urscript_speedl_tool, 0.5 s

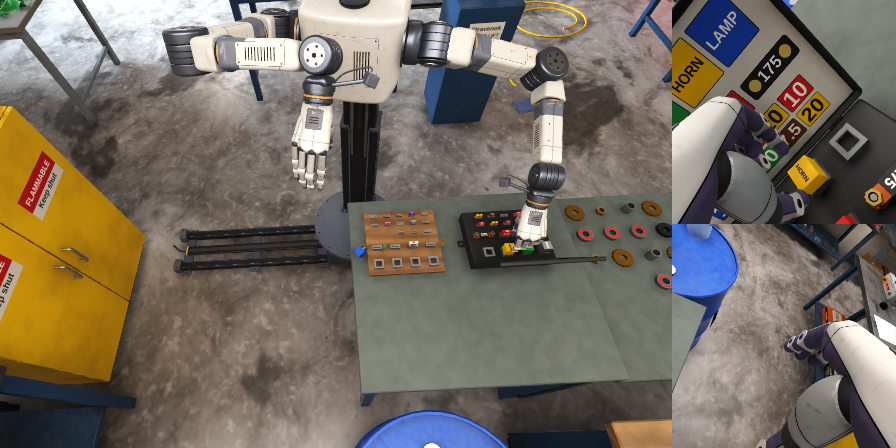R -53 638 525, 0 100 0, -21 0 -98, 96, tips 15 -12 123, 21 106 124, 4 106 125, -13 107 122, -28 104 102. L 509 1023 523, 1 100 1, 23 -1 97, 23, tips 15 -21 124, 15 -73 126, 6 -44 74, -10 -40 66, -22 -39 60. Base. Camera 2019, -3 86 50, 100 4 0

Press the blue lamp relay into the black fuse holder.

speedl(in_tool([0.000, 0.000, 0.000, 0.00, 0.00, 0.00]), a=5) # right
rq_move(0) # right
set_thumb([0.000, 0.000, 0.000]) # right
set_index([0.000, 0.000, 0.000]) # right
set_middle([0.000, 0.000, 0.000]) # right
set_ring([0.000, 0.000, 0.000]) # right
set_little([0.000, 0.000, 0.000]) # right
speedl(in_tool([0.201, -0.050, 0.019, -0.05, -0.02, 1.03]), a=5) # left
rq_move(193) # left
set_thumb([0.000, 0.000, 0.000]) # left
set_index([0.000, 0.000, 0.000]) # left
set_middle([0.000, 0.000, 0.000]) # left
set_ring([0.000, 0.000, 0.000]) # left
set_little([0.000, 0.000, 0.000]) # left
set_base([0.000, 0.000, 0.000])
